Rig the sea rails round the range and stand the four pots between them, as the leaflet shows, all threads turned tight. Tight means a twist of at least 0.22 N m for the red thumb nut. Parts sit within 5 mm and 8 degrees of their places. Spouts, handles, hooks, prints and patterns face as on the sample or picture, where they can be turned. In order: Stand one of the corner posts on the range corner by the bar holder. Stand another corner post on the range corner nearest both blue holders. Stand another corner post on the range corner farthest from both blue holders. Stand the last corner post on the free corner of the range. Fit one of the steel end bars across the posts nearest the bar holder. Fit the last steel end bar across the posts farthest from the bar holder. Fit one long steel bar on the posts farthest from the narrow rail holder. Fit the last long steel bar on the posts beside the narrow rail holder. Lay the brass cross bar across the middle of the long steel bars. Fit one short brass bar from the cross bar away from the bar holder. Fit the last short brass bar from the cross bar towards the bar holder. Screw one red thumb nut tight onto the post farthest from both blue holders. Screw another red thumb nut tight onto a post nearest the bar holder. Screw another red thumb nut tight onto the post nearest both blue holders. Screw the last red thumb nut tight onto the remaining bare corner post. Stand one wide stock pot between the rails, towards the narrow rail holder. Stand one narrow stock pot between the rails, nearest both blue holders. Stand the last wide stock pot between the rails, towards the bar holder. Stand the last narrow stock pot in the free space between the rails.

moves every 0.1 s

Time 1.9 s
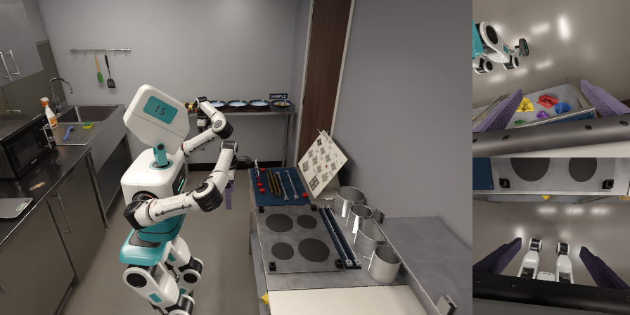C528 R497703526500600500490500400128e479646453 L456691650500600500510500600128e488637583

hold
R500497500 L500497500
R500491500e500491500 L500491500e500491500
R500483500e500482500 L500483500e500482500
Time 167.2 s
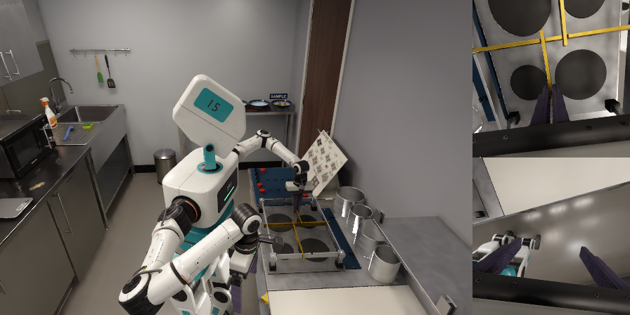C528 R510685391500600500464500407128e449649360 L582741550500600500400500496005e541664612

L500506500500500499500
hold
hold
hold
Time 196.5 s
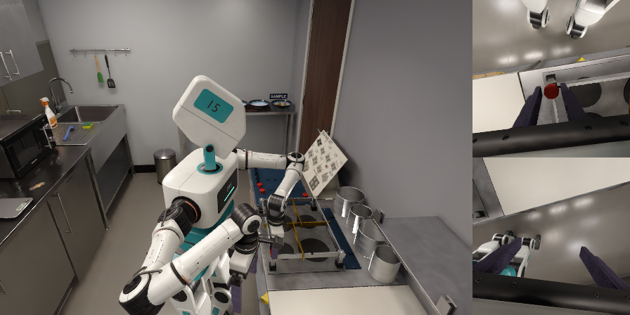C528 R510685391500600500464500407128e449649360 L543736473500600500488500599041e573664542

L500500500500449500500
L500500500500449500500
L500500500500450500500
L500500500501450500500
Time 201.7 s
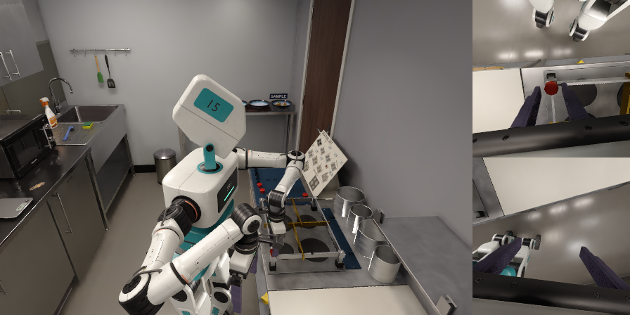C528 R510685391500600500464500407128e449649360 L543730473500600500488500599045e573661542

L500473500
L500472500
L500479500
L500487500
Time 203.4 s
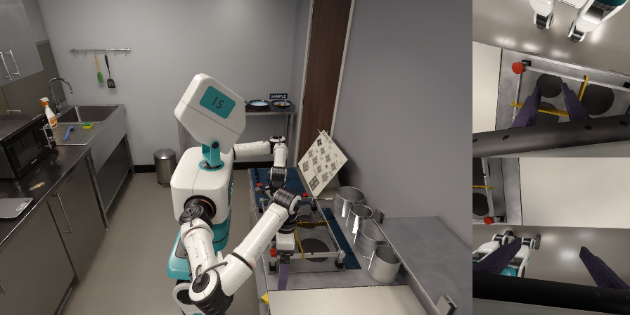C528 R538685409500600500492500400128e488649362 L547718497500600500461500592045e555655572

B500500530
R499500499 L500500499 B500500513
R499500498
hold
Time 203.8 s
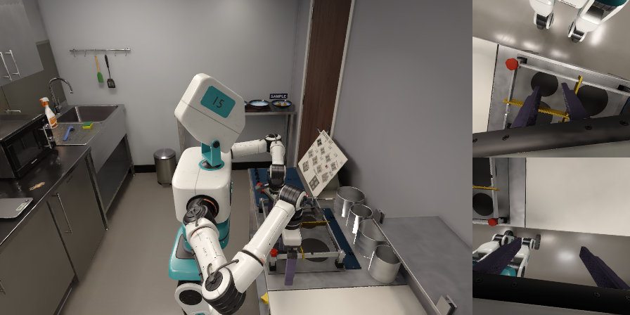C528 R542685413500600500498500400128e496649363 L546718502500600500456500590045e551655577

hold
hold
L500500506500497500507
L500500513500493500500
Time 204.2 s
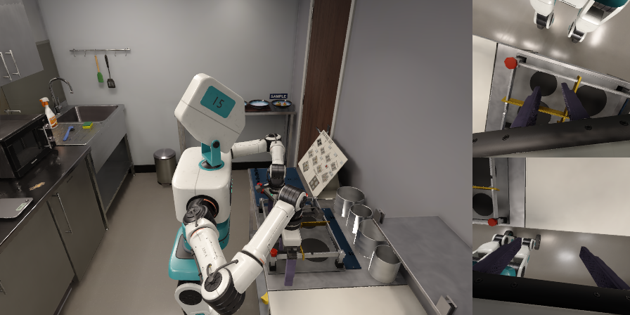C528 R542685413500600500497500400128e495649363 L547718503500600500454500589045e551655578

L500501522500489500500
L500502530500485500500
L499502534500483500500
L499501536500482500500
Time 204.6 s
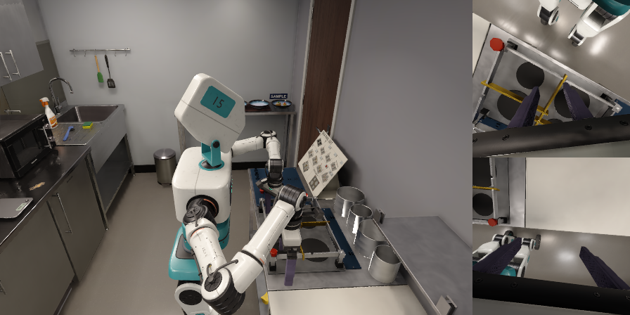C528 R543685413500600500498500400128e495649363 L546719517501600500433501575052e546656590

L500501537500482500500
L500501537501482501500
L500501537501481501500
L500502536500481500500
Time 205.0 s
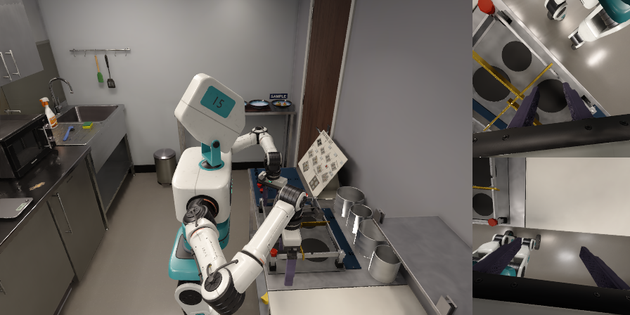C528 R543685413500600500498500400128e495649363 L546719531500600500417500555052e537657606

L500502536500482500500
L500501537501482500500
L500501537501481500500e469497526
L500502537501481500500
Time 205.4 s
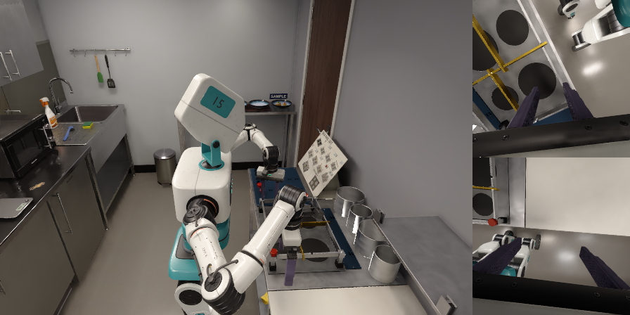C528 R542686413500600500498500400128e495649363 L546720550500600500403500526052e523657619

L500501537501482500500
L500501537500482500500
L500502536500481500500
L500502536501481500500
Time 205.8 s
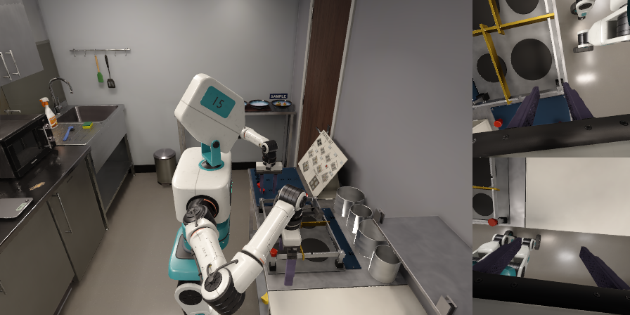C528 R542685413500600500498500400128e495649363 L546721566500600500400500497052e507659629

L500501537501482500500
L500501537500482500500
L500502537500482500500
L500502537501482500500
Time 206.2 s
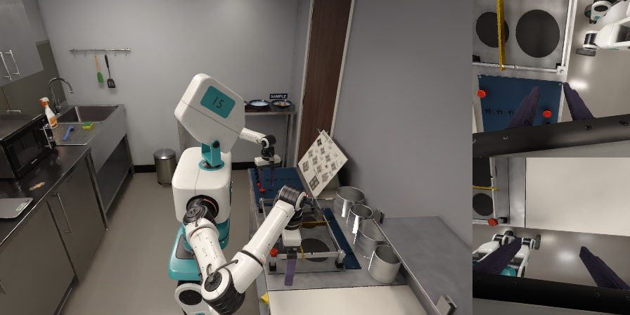C528 R542685413500600500498500400128e495649363 L545722583500600500405500469052e492660634

L500501536501481501500
L500501536501481500500
L500502537500482500500
L500502537500482500500
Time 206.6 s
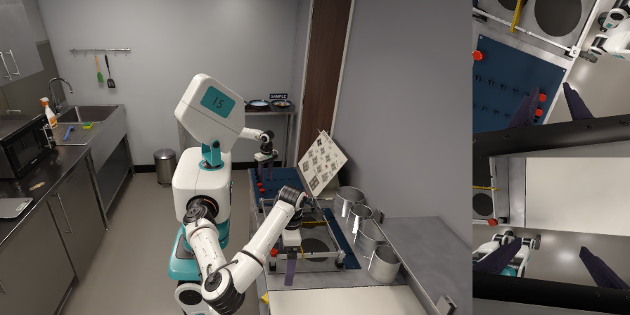C528 R542685413500600500498500400128e495649363 L545722599500600499418499443052e480660635

L500501537501481500500
L500501536501481500500
L499504533501482500500
L500508529501484500500
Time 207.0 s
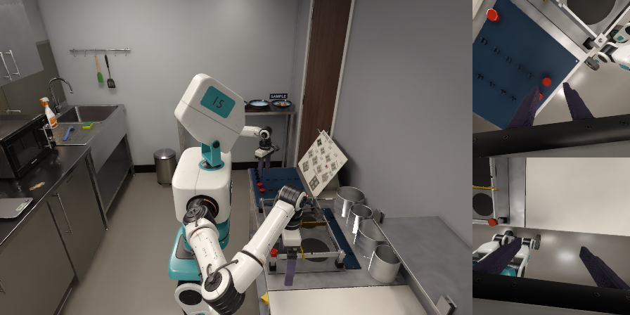C528 R542685413500600500498500400128e495649363 L545724615500600500437500422052e473660635

L500515522500489500500
L500522514500495500500
L500528507
L500532502
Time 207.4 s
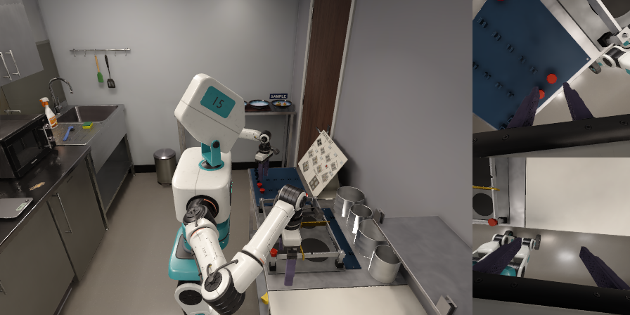C528 R542685413500600500498500400128e495649363 L545733620499600500443499418052e472660635

L500533500
L500532499
L501526500
L500518500
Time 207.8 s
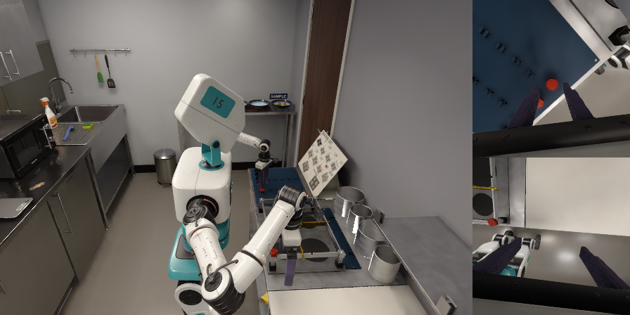C528 R543685413500600500498500400128e495649363 L545747620499600500443500418052e474660635

L500509500500499499500
hold
hold
hold
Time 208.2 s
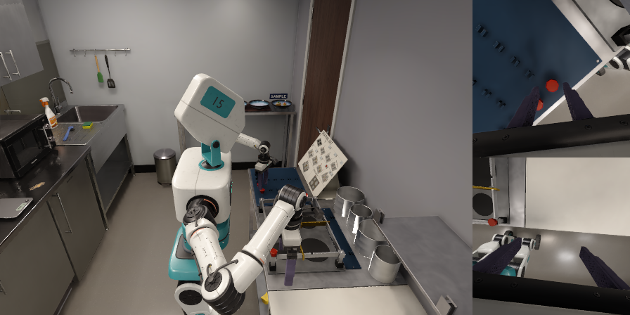C528 R542685413500600500498500400128e495649363 L545749620500600500444500417052e474660635

L500505499
L499511498500501500500
L499514499
L499515499
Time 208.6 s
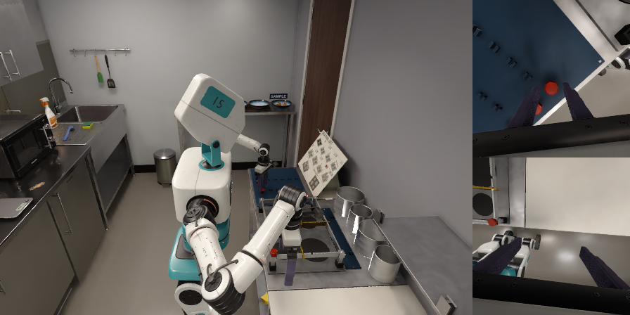C528 R542685413500600500498500400128e495649363 L544754620500600500443500418052e476660635

L499514499
L500510500
L500505501
L500502500
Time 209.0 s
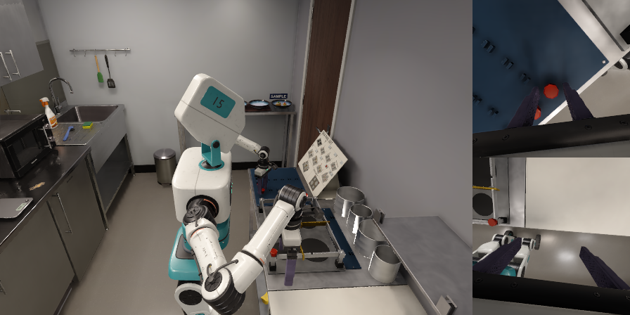C528 R543685413500600500498500400128e495649363 L544757620500600500443500418052e477661635

hold
L500500500
L500500500500500500460
L500500500500500500460
L500500500500500500460
hold
L500500500500500500460
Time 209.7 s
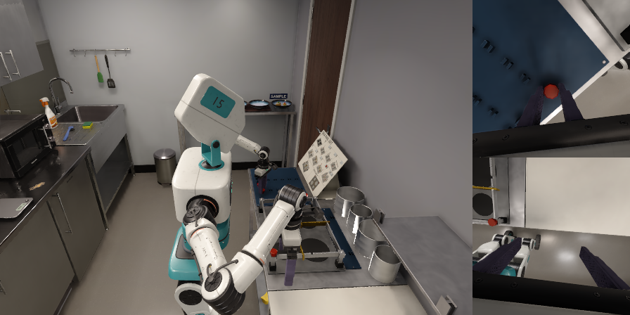C528 R542685413500600500498500400128e495649363 L544757620500600500443500418031e477661635

L500500500500500500490
L500498500500500500490
L500492500500500500490
L500486500500499500500
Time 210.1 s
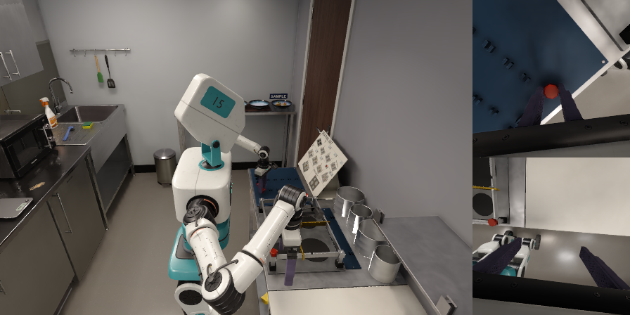C528 R543685413500600500498500400128e495649363 L544757620500600500443500418031e476660635

L500482500500495500500
L500480500500491500500
L500478500500487500500
L500476500500484500500
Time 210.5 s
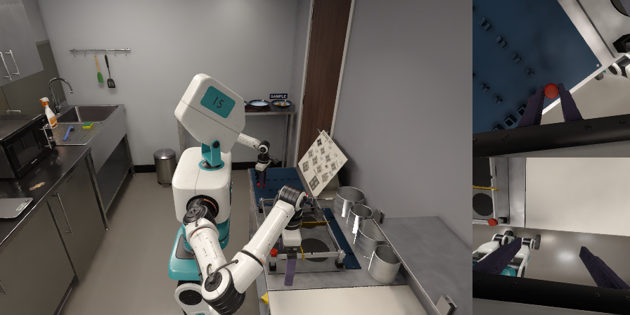C528 R542685413500600500498500400128e495649363 L544748620500600500452500412031e474659635

L500475500500483500500
L500475500500482501500
L500476500500482501500
L500476500500482500500
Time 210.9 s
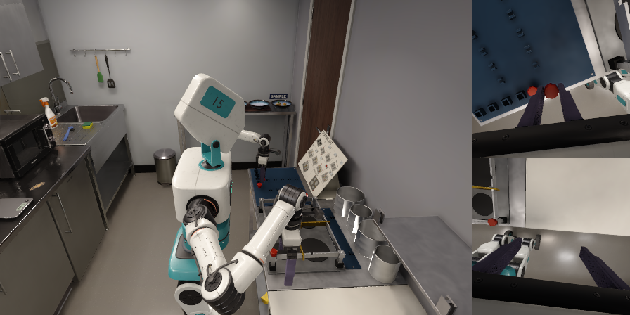C528 R542685413500600500498500400128e495649363 L544736620500600500480500402031e472659635

L500477498500482500500
L500479496500483500500
L499483492500483500500
L499487489500482500500
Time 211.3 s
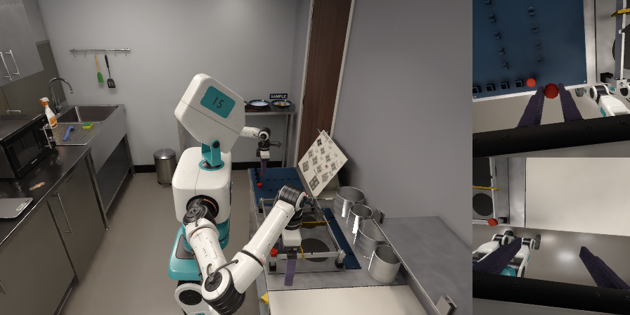C528 R542685413500600500498500400128e495649363 L544727618500600500504500400031e471658635

L498491484500482500500
L497495479500483500500
L497499477500483500500
L497500476499482501500
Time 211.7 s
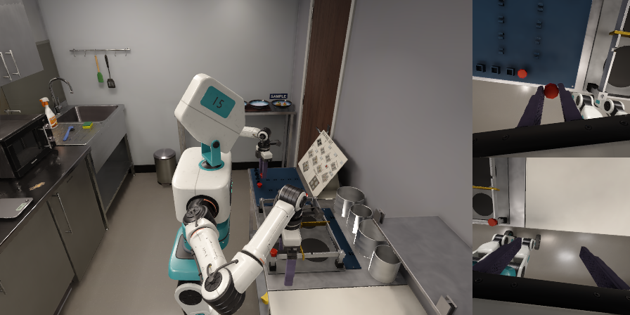C528 R542685413500600500498500400128e495649363 L543724609500600501534501406031e473659635

L497500475499482500500
L497500475500482500500
L497500475500482500500
L497500475500482500500
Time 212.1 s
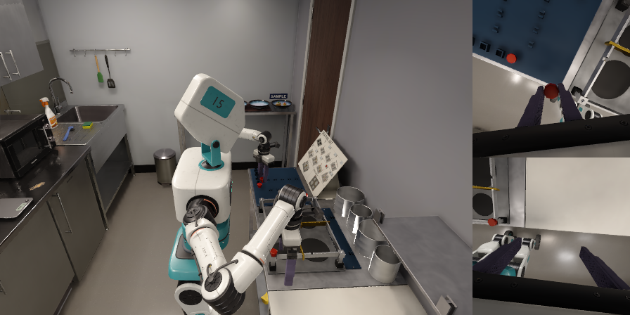C528 R542685413500600500498500400128e495649363 L542724598500600501559501419031e477659635

L497501475499482500500
L497500475499482500500
L497500475500482500500
L497500475500482500500
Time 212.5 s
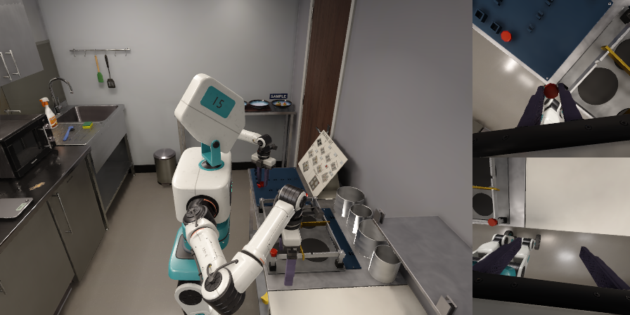C528 R542685413500600500498500400128e495649363 L541724588500600500577500436031e483660635

L497501475499482500500
L497502476499482501500
L498505480500482501500
L498508484500483500500e515500498
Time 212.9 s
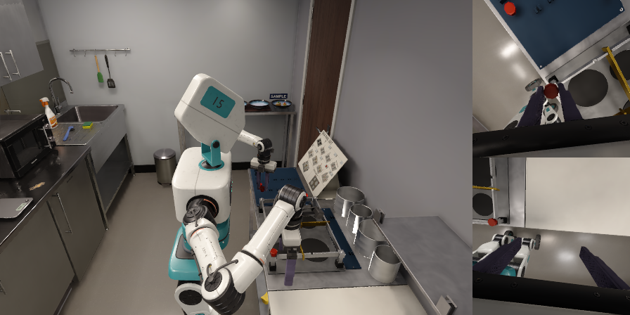C528 R542685413500600500498500400128e495649363 L540725577500600500591500459031e492662633

L499511488500484500500
L500513493500485499500
L499512497500489500500
L499508498499493500500
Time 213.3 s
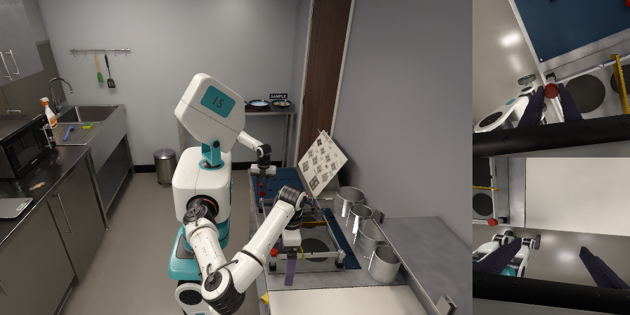C528 R543685413500600500498500400128e495649363 L539730573500600501599501483031e495662633

L500504500
L500501500500499500500
hold
hold
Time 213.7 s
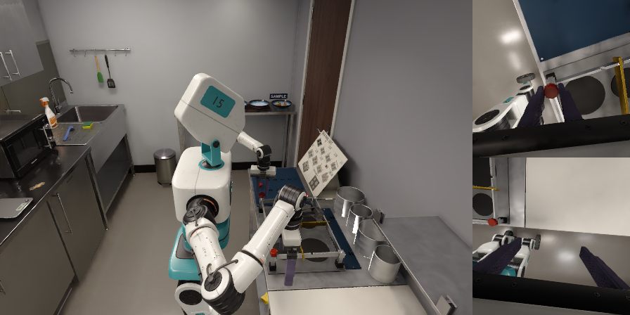C528 R542685413500600500498500400128e495649363 L539732573500600500599501487031e494663633

L501501500
L501502500
L500504500
L500505500
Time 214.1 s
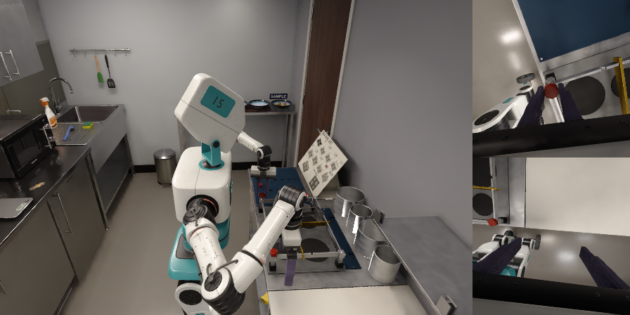C528 R543685413500600500498500400128e495649363 L539733573499600500599501487031e495663633

L500506500500500499500
L500506500
hold
hold
